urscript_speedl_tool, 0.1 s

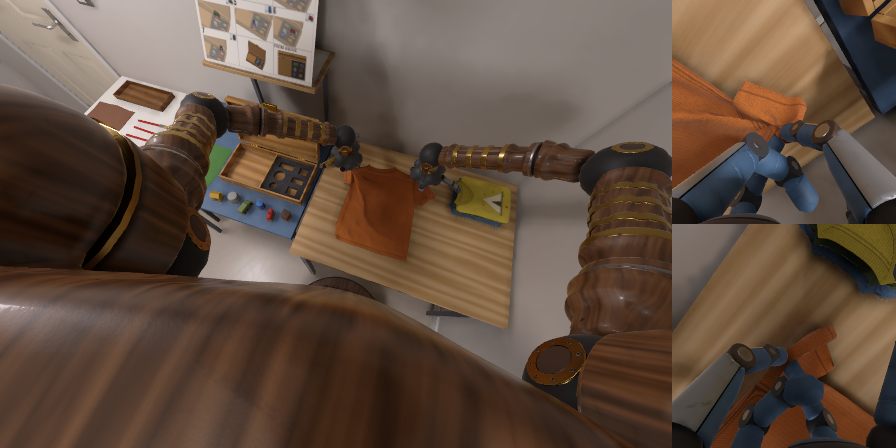R 401 879 544, 29 93 22, -38 32 -87, 0, tips 0 -8 177, 140 0 161, -1 12 179, 26 0 113. L 55 882 638, 10 95 29, -95 0 32, 1, tips 0 7 177, -26 0 114, -1 -13 179, -140 0 160. Base. Head 18 69. Camera 972, 0 93 36, 100 0 0

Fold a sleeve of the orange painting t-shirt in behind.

speedl(in_tool([0.000, 0.002, -0.004, 0.00, 0.00, 0.00]), a=5) # right
rq_move(255) # right
set_thumb([0.000, 0.000, 0.000]) # right
set_index([0.000, 0.000, 0.000]) # right
set_middle([0.000, 0.000, 0.000]) # right
set_ring([0.000, 0.000, 0.000]) # right
speedl(in_tool([0.002, 0.000, -0.004, 0.00, 0.00, 0.00]), a=5) # left
rq_move(255) # left
set_thumb([0.000, 0.000, 0.000]) # left
set_index([0.000, 0.000, 0.000]) # left
set_middle([0.000, 0.000, 0.000]) # left
set_ring([0.000, 0.000, 0.000]) # left
set_base([0.004, 0.005, 0.00])
set_head([0.00, 0.00])
